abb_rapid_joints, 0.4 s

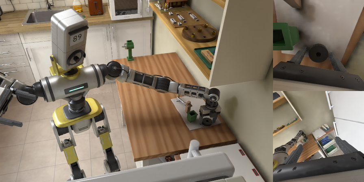R joints 37 139 -21 125 24 51 -66, 323 -225 1292, 50 81 -30, 80 -56 -20, 110. L joints 44 57 -5 33 -139 92 121, 382 672 841, 0 -1 -100, 28 96 -1, 78. Torso joints 411. Base. Camera 1060 -144 1854, -70 35 -62, 46 89 -2
T_ROB_R: MoveAbsJ [37.3,139.1,-21.4,124.8,24.5,51.4,-66.2], vmax, fine, tool0;
T_ROB_R: g_MoveTo 110.0;
T_ROB_L: MoveAbsJ [43.8,56.7,-4.9,33.3,-138.6,91.5,121.3], vmax, fine, tool0;
T_ROB_L: g_MoveTo 77.8;
Set_torso [410.6];
Set_base [0.0,0.0,0.0];

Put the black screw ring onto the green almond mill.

T_ROB_L: MoveAbsJ [43.4,56.8,-4.7,33.7,-138.5,91.6,121.5], vmax, fine, tool0;
T_ROB_L: g_MoveTo 52.8;
